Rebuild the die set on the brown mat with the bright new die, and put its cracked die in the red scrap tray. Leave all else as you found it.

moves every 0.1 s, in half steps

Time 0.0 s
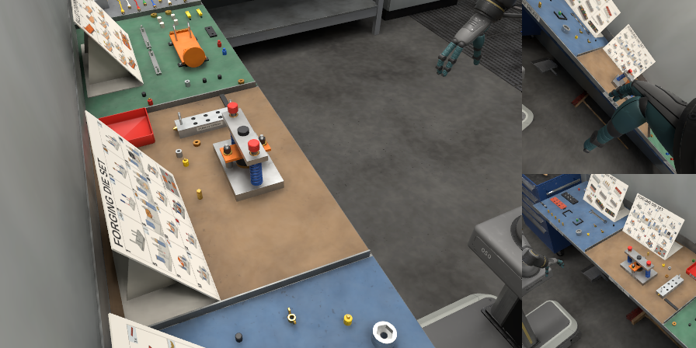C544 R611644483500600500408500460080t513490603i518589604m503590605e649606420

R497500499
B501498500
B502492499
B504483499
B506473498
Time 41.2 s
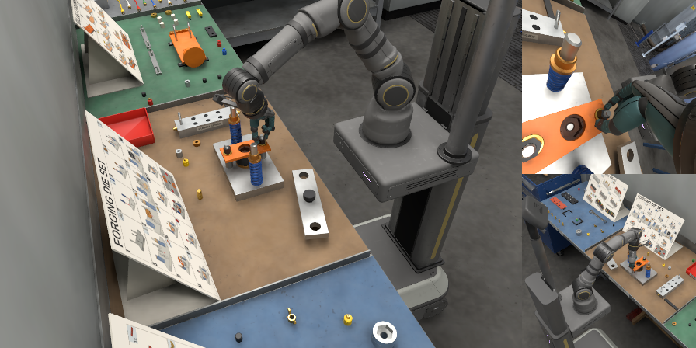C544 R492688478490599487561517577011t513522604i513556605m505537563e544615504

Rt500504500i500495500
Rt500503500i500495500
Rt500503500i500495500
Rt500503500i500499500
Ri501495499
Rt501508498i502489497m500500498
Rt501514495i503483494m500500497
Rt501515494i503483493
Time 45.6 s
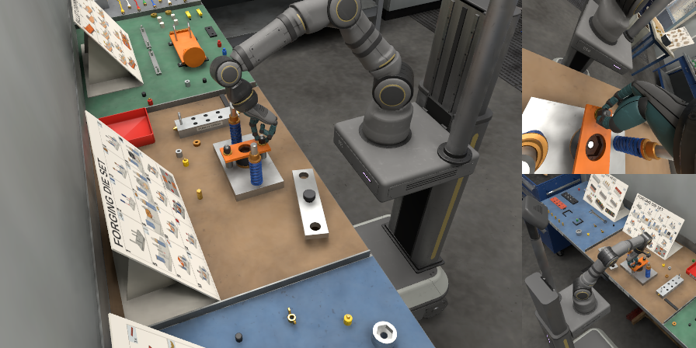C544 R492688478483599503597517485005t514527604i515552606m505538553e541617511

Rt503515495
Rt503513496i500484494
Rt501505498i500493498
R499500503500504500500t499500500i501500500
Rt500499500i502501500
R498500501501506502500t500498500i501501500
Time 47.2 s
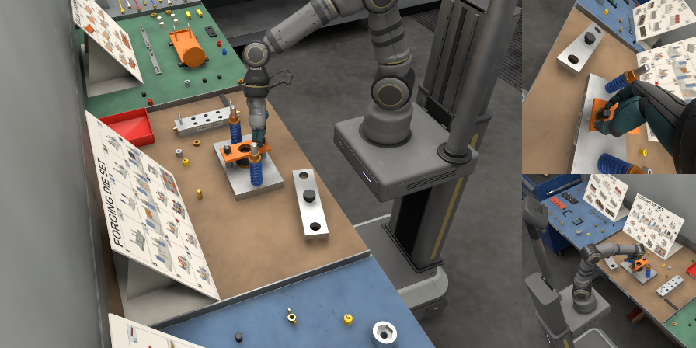C544 R492688478505598518473518405016t513519604i513560605m505537562e562607509

R496498502500646500500
R497498503498646501500
R497498503498640501500
R496498502499634503500
R496498502501630502500
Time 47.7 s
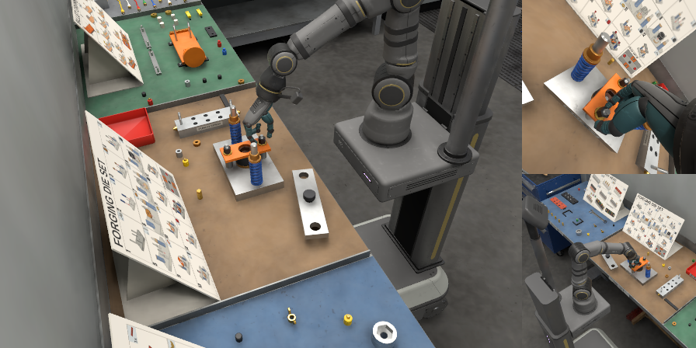C544 R492688478518598506406519470016t513519604i513560605m505537562e576604503

R498498501501628502500
R498498501501630502500
R497498503501636502500
R497498503501642502500
R498498505501646502500
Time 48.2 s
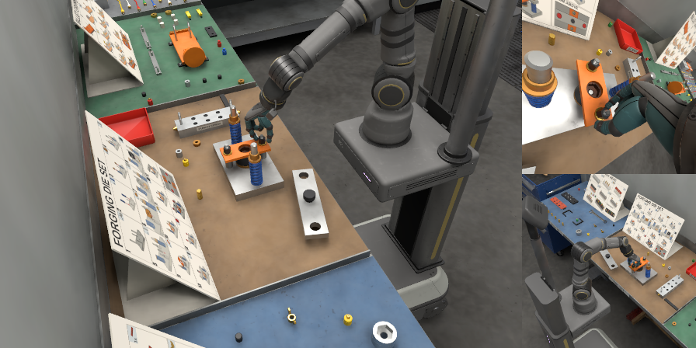C544 R492688478515598489421519558016t513519604i513560605m505537562e572605503

R498498505501648502500e400522518
R499500503503648501500
R501500502503648501500
R503500501503646501500
R503500501502646499500
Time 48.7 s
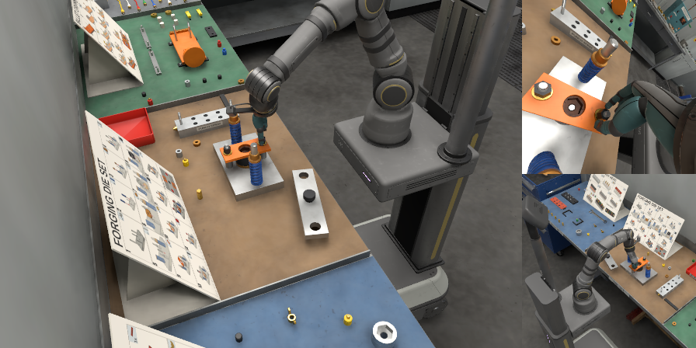C544 R492687478498598482509518598016t513519604i513560605m505537562e553610505

R503500501502646499500
R503502501501632497500t500503500i500496500
R502500499502592499500t500504500i500495500
R500500500t500504500i500495500
Rt499503500i500495500
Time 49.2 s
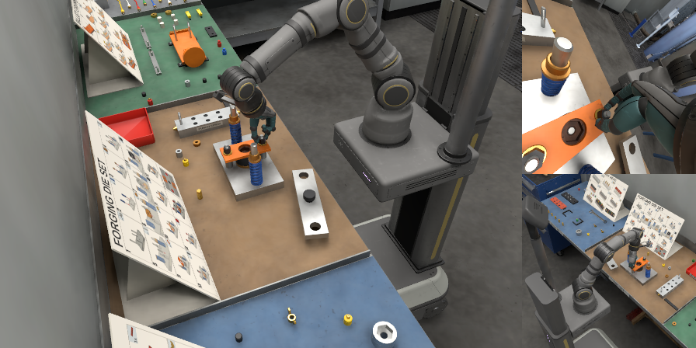C544 R492687478488599488571517569010t513523604i513555605m505537562e544615504

Rt499503500i500495500
Rt500503500i501495500
R498500501500484500500t500503501i500499500
R498500501500440500500t501500500i500498499
R496500502498394501500t501504499i501492498
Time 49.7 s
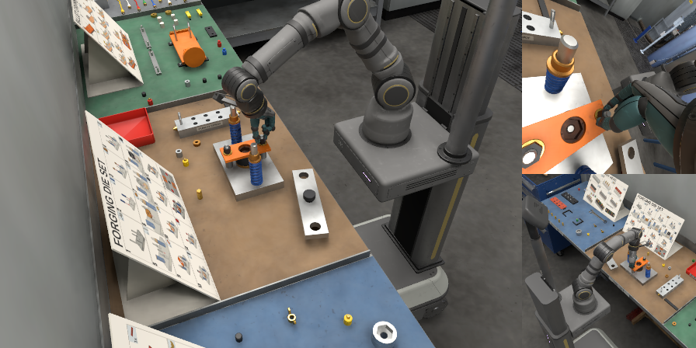C544 R492688478490599486559517579007t513525605i513553606m505537562e545615504

R496498502498360501500t501509497i502487496m500500497e554468508
R496498502500346500500t501512496i503484495
R496498500500342500500
R495498498500342500500t501513496m500500497
R497498497500342500500
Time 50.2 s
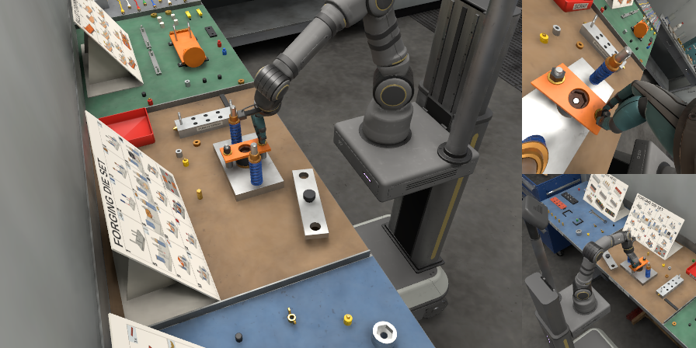C544 R492688478508598483459518589005t513526604i514551606m505537558e559608505

R497498497500342500500m500500497
R499498498501346502500
R499498498501352502500m500500498
R499498498499360503500
R499498498498368501500t500512496m500500498
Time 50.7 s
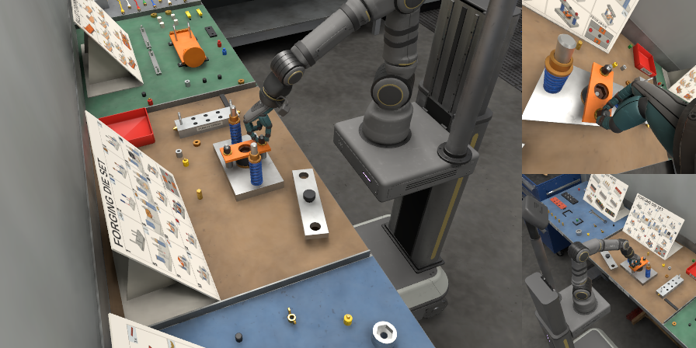C544 R492688478518598499402518509005t514527604i514552606m506537555e576604502

R499498498498372501500
R500498500498372501500
R500498500498368501500t500511496m500501498
R502498499497358499500
R502498499497350499500
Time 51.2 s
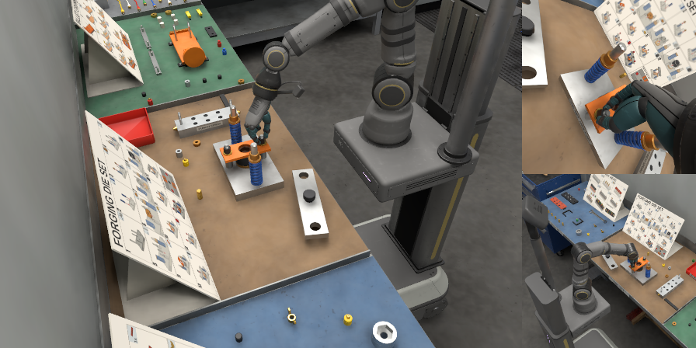C544 R492687478511598514434518427005t514527604i514552606m506538553e573604505

R502498499497344497500
R503498501497342497500
R502498504498340496500e402532532
R502498504499340498500
R502498504499340498500
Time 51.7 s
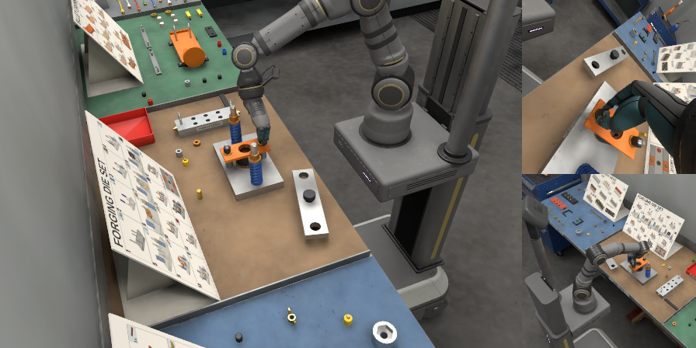C544 R492687477493598517536518409005t514527604i514552606m506538552e556609510

R501498506499342498500
R501498506501342497500
R499498507501354497500
R498498505501396497500
R497498503501442497500
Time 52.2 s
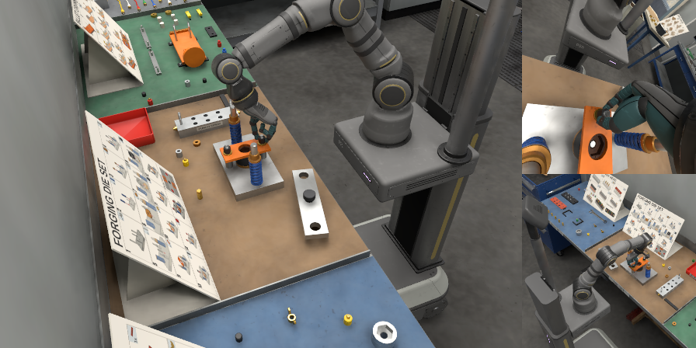C544 R492687478483598503596518478005t513527604i514552606m506538552e543616510

hold
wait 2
R498500501500500500500
hold
hold
Rt502511497i502484494
